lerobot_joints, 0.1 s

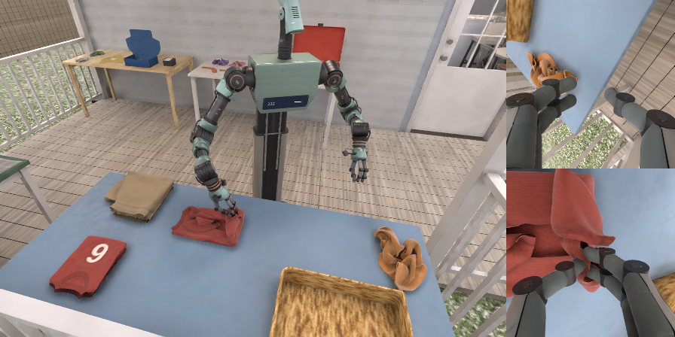R joints 5 35 95 55 -88 -63, 476 -339 893, 16 35 -92, 36 85 39, 0, tips 0 -13 143, 12 0 145, -12 -1 145. L joints -20 38 131 32 -67 22, 440 279 961, 58 -18 -80, -81 0 -59, 32, tips 0 25 145, 12 -24 147, -12 -24 147. Torso joints 797. Base. Camera 1324 -424 1761, -79 17 -59, 21 98 1
{"right_j1.pos": 4.5, "right_j2.pos": 34.8, "right_j3.pos": 94.9, "right_j4.pos": 55.4, "right_j5.pos": -87.6, "right_j6.pos": -63.2, "right_grip.pos": 0, "right_thumb_x.pos": 0.0, "right_thumb_y.pos": -13.5, "right_thumb_z.pos": 143.3, "right_index_x.pos": 11.5, "right_index_y.pos": -0.4, "right_index_z.pos": 145.3, "right_middle_x.pos": -11.5, "right_middle_y.pos": -0.6, "right_middle_z.pos": 144.6, "left_j1.pos": -19.9, "left_j2.pos": 38.1, "left_j3.pos": 131.3, "left_j4.pos": 31.5, "left_j5.pos": -66.6, "left_j6.pos": 22.0, "left_grip.pos": 25, "left_thumb_x.pos": 0.0, "left_thumb_y.pos": 24.7, "left_thumb_z.pos": 145.3, "left_index_x.pos": 11.5, "left_index_y.pos": -23.9, "left_index_z.pos": 146.8, "left_middle_x.pos": -11.5, "left_middle_y.pos": -24.2, "left_middle_z.pos": 146.9, "t1.pos": 796.8, "forward.pos": 0.0, "left.pos": 0.0, "turn_left.pos": 0.0}

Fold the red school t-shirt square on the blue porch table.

{"right_j1.pos": 2.6, "right_j2.pos": 38.6, "right_j3.pos": 94.0, "right_j4.pos": 60.5, "right_j5.pos": -84.4, "right_j6.pos": -64.6, "right_grip.pos": 0, "right_thumb_x.pos": 0.0, "right_thumb_y.pos": 14.8, "right_thumb_z.pos": 127.0, "right_index_x.pos": 11.5, "right_index_y.pos": -22.9, "right_index_z.pos": 131.3, "right_middle_x.pos": -11.5, "right_middle_y.pos": -22.4, "right_middle_z.pos": 130.9, "left_j1.pos": -20.0, "left_j2.pos": 38.0, "left_j3.pos": 131.4, "left_j4.pos": 31.4, "left_j5.pos": -66.6, "left_j6.pos": 22.0, "left_grip.pos": 25, "left_thumb_x.pos": 0.0, "left_thumb_y.pos": 25.1, "left_thumb_z.pos": 146.0, "left_index_x.pos": 11.5, "left_index_y.pos": -23.9, "left_index_z.pos": 147.0, "left_middle_x.pos": -11.5, "left_middle_y.pos": -24.0, "left_middle_z.pos": 147.1, "t1.pos": 796.9, "forward.pos": 0.1, "left.pos": 0.0, "turn_left.pos": 0.0}
